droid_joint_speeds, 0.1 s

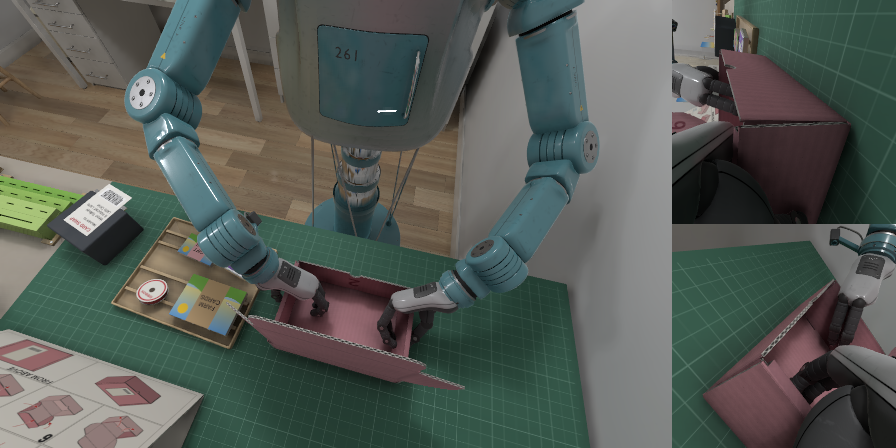R joints 60 25 -73 73 80 -53 -53, 520 -73 21, 16 -7 -98, 6 100 -6, 59, tips 15 10 124, 21 84 125, 4 84 125. L joints 38 32 -47 83 70 -41 -88, 560 137 28, 64 -5 -76, 8 100 1, 12, tips 15 -35 123, 21 -62 123, 4 -61 123. Torso joints 378. Base. Camera 688 26 630, -51 -7 -86, -16 99 1

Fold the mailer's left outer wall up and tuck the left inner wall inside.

[0.00, 0.00, 0.00, 0.00, 0.00, 0.00, 0.00, 0.39, 0.000, 0.000, 0.000, 0.000, 0.000, 0.000, 0.000, 0.000, 0.000, 0.00, 0.00, 0.00, 0.00, 0.00, 0.00, 0.00, 0.99, 0.000, 0.000, 0.000, 0.000, 0.000, 0.000, 0.000, 0.000, 0.000, 0.000, 0.000, 0.000, 0.00]
